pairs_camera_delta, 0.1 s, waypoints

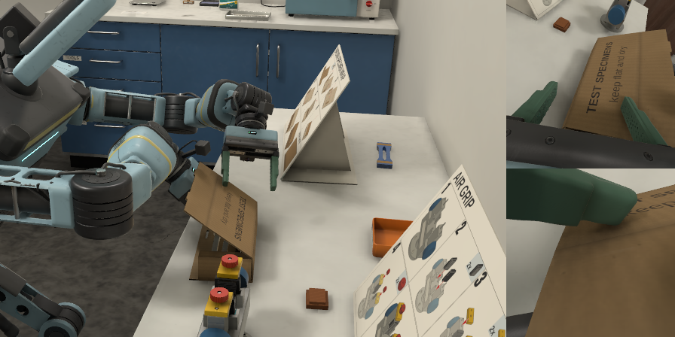R -70 91 1356, 68 68 26, -4 39 -92, 40. L -7 27 1304, -1 85 -53, -99 -10 -14, 88. Base. Camera 640, 2 -92 -39

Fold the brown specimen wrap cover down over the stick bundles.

R: position x=-24 y=-3 z=-1 rotation rx=+0.0 ry=-0.1 rz=-0.1 | L: position x=+1 y=+3 z=+1 rotation rx=-0.3 ry=-0.6 rz=-0.3 grip=+1 | base forward=+0 left=+1 turn_left=+0.0
